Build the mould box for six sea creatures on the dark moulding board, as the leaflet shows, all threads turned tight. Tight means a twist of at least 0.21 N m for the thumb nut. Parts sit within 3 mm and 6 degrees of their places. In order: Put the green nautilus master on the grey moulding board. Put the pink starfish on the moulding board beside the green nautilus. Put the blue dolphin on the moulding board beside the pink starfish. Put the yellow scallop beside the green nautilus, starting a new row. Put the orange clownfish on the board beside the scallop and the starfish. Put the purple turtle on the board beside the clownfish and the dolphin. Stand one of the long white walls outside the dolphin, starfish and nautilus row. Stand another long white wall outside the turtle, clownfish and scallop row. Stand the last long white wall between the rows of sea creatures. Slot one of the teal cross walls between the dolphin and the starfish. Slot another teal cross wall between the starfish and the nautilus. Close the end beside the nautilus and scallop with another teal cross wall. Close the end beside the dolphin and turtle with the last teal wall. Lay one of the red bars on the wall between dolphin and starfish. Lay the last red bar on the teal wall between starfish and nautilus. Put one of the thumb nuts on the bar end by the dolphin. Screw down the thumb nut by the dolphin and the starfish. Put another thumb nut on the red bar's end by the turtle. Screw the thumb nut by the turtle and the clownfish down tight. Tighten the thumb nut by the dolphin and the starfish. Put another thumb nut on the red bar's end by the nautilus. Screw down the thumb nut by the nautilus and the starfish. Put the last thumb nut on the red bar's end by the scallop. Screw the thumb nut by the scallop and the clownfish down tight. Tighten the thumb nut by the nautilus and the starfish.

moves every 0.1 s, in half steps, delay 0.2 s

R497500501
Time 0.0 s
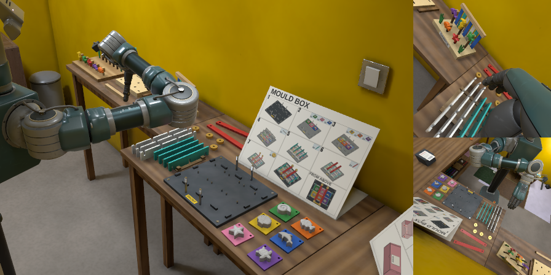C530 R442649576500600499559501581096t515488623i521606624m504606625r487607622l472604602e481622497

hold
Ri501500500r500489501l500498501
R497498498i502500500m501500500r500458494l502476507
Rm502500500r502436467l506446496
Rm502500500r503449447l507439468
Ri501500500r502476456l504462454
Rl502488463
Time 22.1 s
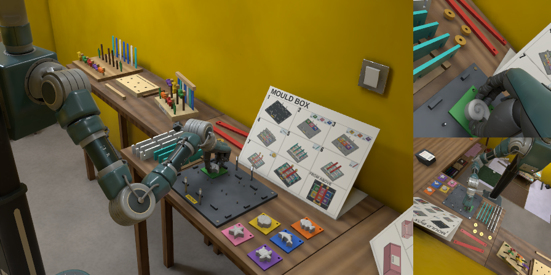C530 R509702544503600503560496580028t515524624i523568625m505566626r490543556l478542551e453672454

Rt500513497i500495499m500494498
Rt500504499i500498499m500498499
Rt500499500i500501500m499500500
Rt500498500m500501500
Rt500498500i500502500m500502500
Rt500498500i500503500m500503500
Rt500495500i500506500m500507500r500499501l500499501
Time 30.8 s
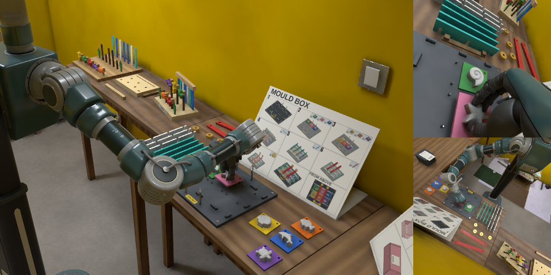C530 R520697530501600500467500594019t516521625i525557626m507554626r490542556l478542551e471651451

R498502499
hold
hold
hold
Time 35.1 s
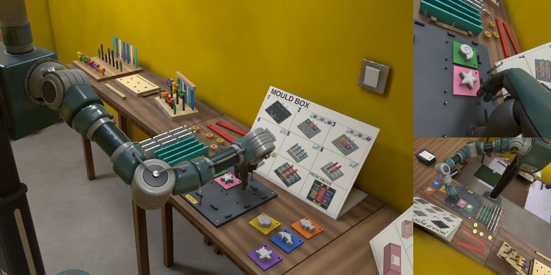C530 R532694511503600502490498599046t515516624i523577626m506577625r490540566l479539560e467649444

R560504393500538500500
R558502392500538500500
R558502392498538499500
R560502393497538501500
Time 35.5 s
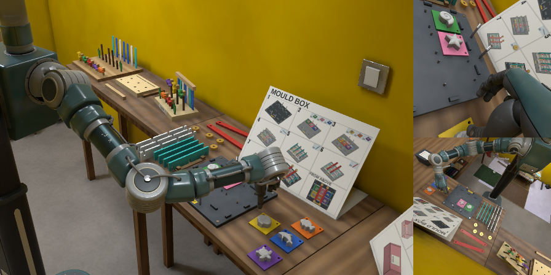C530 R544694489502600502517497599046t515516624i523577626m506577625r490540566l479539560e464649441

R556504398497536501500
R546508420497530501500
R532514444498522499500
R515514471
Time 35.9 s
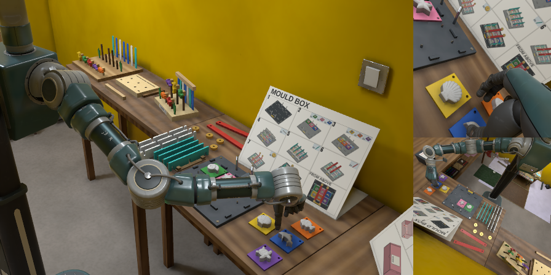C530 R556695468502600502541498591046t515516624i523577626m506577625r490540566l479539560e466646441

R502510490
R497504501
hold
hold
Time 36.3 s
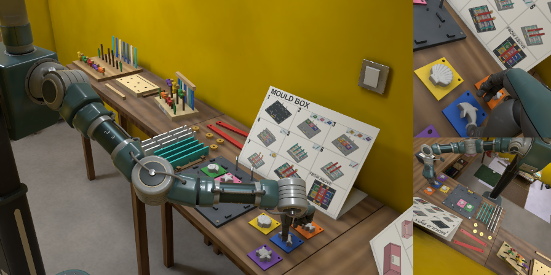C530 R560698462502600501547498588046t515516624i523577626m506577625r490540566l479539560e469645443

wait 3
R494496501
hold
R494498501
hold
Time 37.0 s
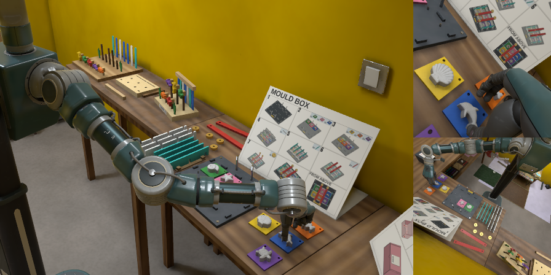C530 R560698463502600501547498588046t515516624i523577626m506577625r490540566l479539560e468645443

R494498501
hold
R494508501500502500500e506496502
R496524502
R494532501
R495528504
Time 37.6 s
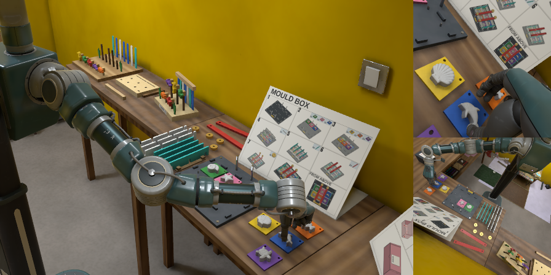C530 R559700463502600501548498588046t515516624i523577626m506577625r490540566l479539560e468645442

R494518501
hold
hold
R494498501
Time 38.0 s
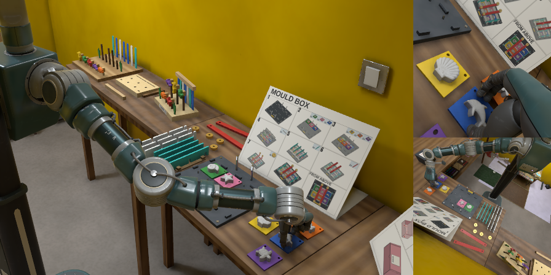C530 R560705463502600501548498588046t515516624i523577626m506577625r490540566l479539560e469647444

hold
Rt500503500i500497500m500497500
Rt500505500i500495500m500495500
Ri500495500m500495500
Rt500505500i500494500m500495500
Rt500504500i500494500m500495500
Rt499504500i500494500m500495500
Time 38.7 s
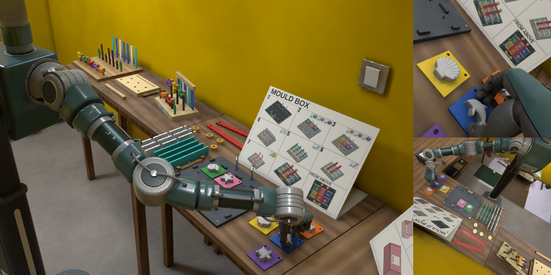C530 R560705463502600501548498588038t515520624i523573626m506573625r490540566l479539560e468647444

Rt499504500i500494500m500495500
Rt500504500i500494500m500495500
Rt500505500i500494500m500495500
Rt500505500i500494500m500495500
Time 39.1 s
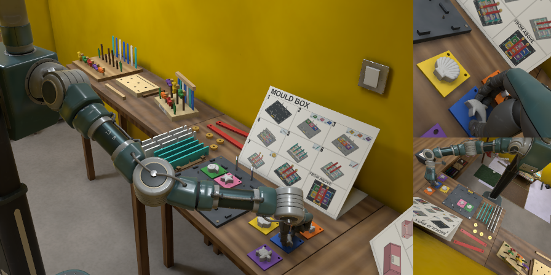C530 R559705463502600501548498588027t515524624i523566626m506567625r490540566l479539560e468647444

Rt500505500i500494500m500495500
Rt500500499i500499500m500494500
Rt500504499i500496499m500498499
Rt501511497i499494498m500497498r500500499l500501498
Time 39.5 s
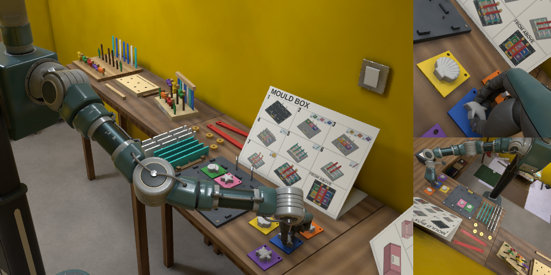C530 R560705463502600501548498588018t515528625i524560626m506561626r490540566l479539560e469647444

Rt502519495i499492497m500495497r500500497l500500497
Rt502520494i498491496m500493496l501500497
Ri498490497m499492497r500500497l501500497
Rt502518495i498490497r500500497
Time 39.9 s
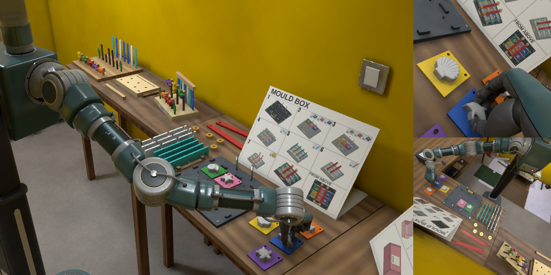C530 R560705463502600501548498588016t515529624i524559626m506560625r491540565l479539558e468647444

Rm499492497l500500498
Rr499500497l500500498
hold
Rr500501497l500501498
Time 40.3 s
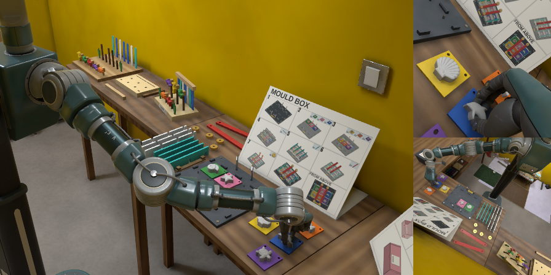C530 R559705463502600501548498588015t514529624i524559626m506560625r491540561l479539555e468647444

R496486502
R495464504
R484450523500502500500r499501498l500501498
R464452558500504500500
R446468592500506500500
